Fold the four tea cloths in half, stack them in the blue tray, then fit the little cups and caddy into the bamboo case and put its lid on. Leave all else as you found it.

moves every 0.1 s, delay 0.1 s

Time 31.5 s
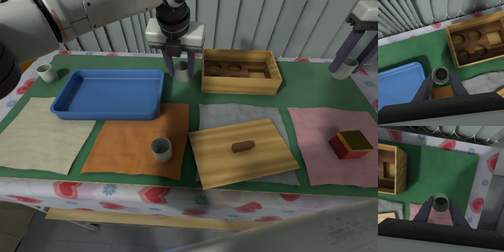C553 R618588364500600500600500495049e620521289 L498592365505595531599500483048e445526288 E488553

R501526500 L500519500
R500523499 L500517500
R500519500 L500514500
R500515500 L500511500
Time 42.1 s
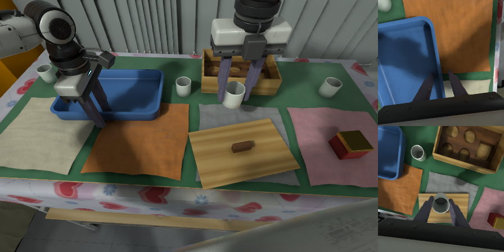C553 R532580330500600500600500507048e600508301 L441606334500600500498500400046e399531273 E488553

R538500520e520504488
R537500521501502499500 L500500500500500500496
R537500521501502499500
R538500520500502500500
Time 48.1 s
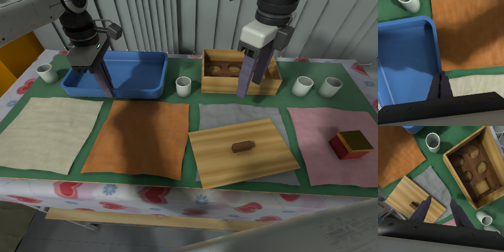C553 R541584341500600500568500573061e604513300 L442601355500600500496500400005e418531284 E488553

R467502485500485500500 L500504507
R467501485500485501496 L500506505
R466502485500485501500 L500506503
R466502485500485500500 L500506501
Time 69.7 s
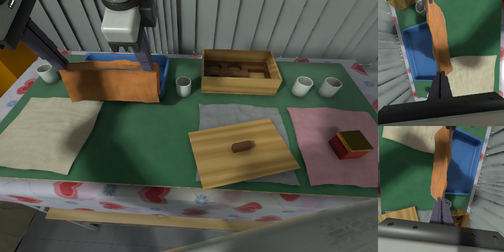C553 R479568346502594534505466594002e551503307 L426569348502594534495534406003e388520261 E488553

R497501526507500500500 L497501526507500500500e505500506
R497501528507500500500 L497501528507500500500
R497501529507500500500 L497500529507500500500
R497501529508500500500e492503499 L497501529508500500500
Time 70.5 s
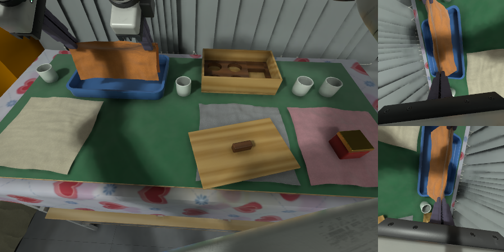C553 R476569369503586551505449586002e544506307 L423569372502586551495551414003e394522268 E488553

R496501529508500500500 L496500529507500499500
R497501528507500500500 L496501528508500500500
R497500528507499500500 L497501529508500500500e510504508
R497500528508500500500 L497500529508500500500e512503510
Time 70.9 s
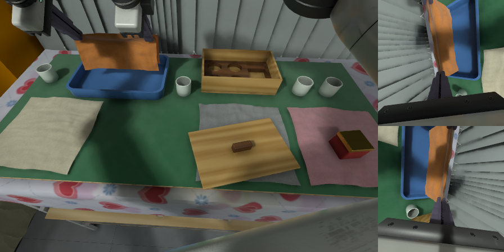C553 R474569383504579561504439579002e538511307 L421570386503579561496561421003e400526273 E488553

R497501529508500500500 L497500529508500500500
R496502528508500500500 L496502528507500500500
R496506526507500500500 L497505526507500500500
R497511522506500500500 L498510523507499500500
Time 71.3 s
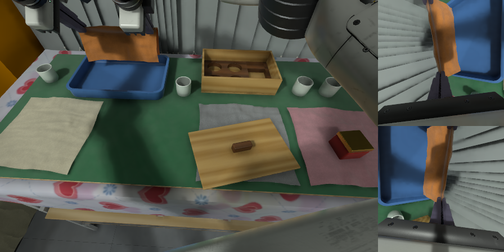C553 R473570394504573568504432573002e534516306 L420570397504573568496568427003e405528277 E488553

R498516514504500500500 L498516515
R499519506 L499520507502500500500
R500518502 L500518502
R500515500e499504500 L500515500
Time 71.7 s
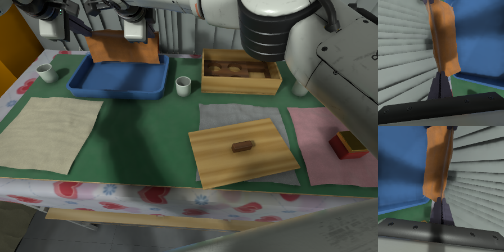C553 R472577399504570571504429570002e529523306 L420578402504570572496572430003e409533279 E488553

R500510500 L500509500
R500505500 L500506499
R500503498 L500503498
R499501496 L499502496499500500500
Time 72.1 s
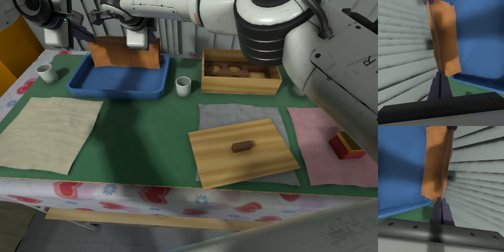C553 R472582399504570571504428570002e529524306 L420582402503570572496572431003e409535279 E488553

R499501492499500500500 L499501492
R500503488 L500502489499500500500
R500503487498500500500 L499503487498500500500
R500504487 L499504486498500500500e487496492
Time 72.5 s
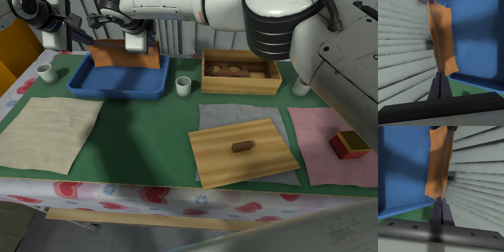C553 R472583395504571571504429571002e531523307 L420583398503571571496571429003e405536277 E488553

R499504486497500500500 L499504486497500500500
R500504486497500500500 L499504486497500500500
R500504486497500500500 L499505486497500500500
R499506486496500500500 L499506486496500500500
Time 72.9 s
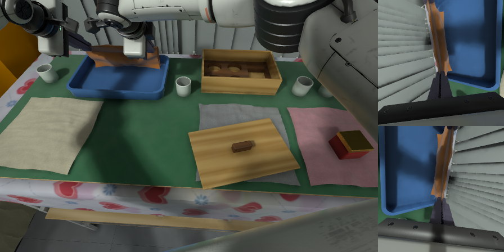C553 R472584389504573568504432573002e534521308 L419584392503573568496568427003e400534274 E488553

R499506487496500500500 L499506487496500500500
R500507487496500500500 L500507487496500500500
R500507487496500500500 L500507487497500500500
R499508488496500500500 L499508487496500500500
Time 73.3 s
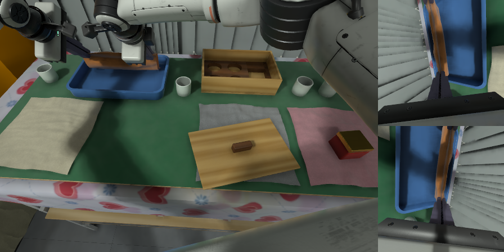C553 R472587383503577563504436577002e535520308 L419587386503577564496564423003e397534271 E488553

R499509488496500500500 L499509488496500500500
R499510488496500500500e501500500 L499510489496500500500
R499510489497500500500e500500500 L499511489496500500500
R499510490497500500500e501501500 L500510490496500500500
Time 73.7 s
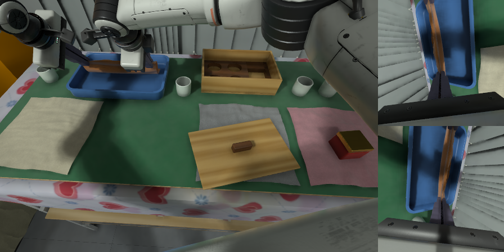C553 R471591378503581559504441581002e536521308 L418591381503581559496559420003e395535269 E488553

R500512490496500500500e500504501 L500511490496500501500
R500512491496500500500e500505501 L500512491497500501500
R500511492497500501500e501505502 L499512492497500500500
R500512492497500501500e501505502 L499511492496500500500
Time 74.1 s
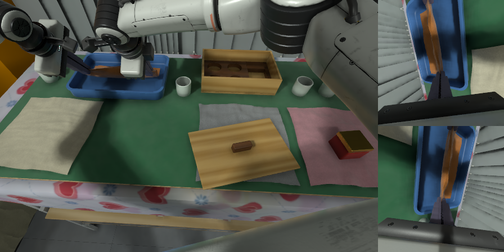C553 R471596374503584555504445584002e536522309 L418596377502584555495555417003e394536268 E488553

R500513493496500500500e499504500 L499512492496500500500
R500513493496500500500e498504500 L500513493497500500500
R499512494497500500500e499506500 L499513494497500500500
R500511495498500500500 L499511495
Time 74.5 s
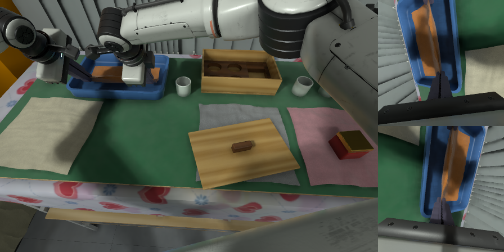C553 R471602371503586550504450586002e536524309 L418602373502586551495551414003e393537268 E488553

R500509496498500500500 L500509496498500500500
R500507497 L500507497498500500500
R500505498499500500500 L500504499
R500503499 L500503499
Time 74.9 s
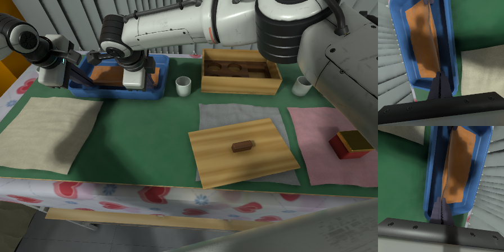C553 R471605369503587548505452587002e536526309 L418605372502588548495548412003e394538268 E488553

hold
hold
hold
R500500500500500500515 L500500500500500500515
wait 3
